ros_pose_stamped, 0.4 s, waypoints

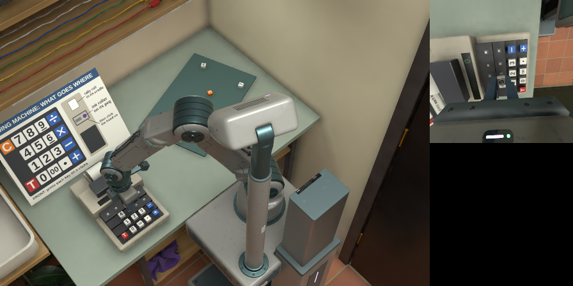R 329 323 106, 0 0 -100, -100 0 0, 18. Base. Camera -530 623 1674, 45 -35 -82, -65 -76 -3
pose: {position: {x: 0.3292, y: 0.3226, z: 0.1062}, orientation: {x: -0.708, y: 0.706, z: 0.002, w: 0.000}}
gripper: {position: 0.0175}
base: {forward: 0.0000, left: 0.0000, turn_left: 0.000}

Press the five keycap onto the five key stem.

pose: {position: {x: 0.3290, y: 0.3216, z: 0.0819}, orientation: {x: -0.708, y: 0.706, z: 0.002, w: 0.000}}
gripper: {position: 0.0089}
base: {forward: 0.0000, left: 0.0001, turn_left: 0.000}
